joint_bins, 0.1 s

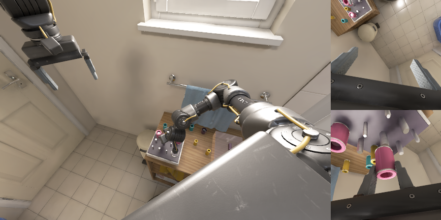R joints 63 38 -108 115 -45 -60 143, 457 -214 167, 49 3 -87, -6 100 0, 37. L joints 131 0 -118 73 -78 48 158, 557 66 625, 0 0 -100, 0 100 0, 110. Torso joints 873. Base. Camera 120 -36 866, 57 -31 -76, -47 -88 0

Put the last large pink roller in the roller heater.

127 127 128 127 128 128 128 1 128 128 128 128 128 128 128 255 128 128 128 128
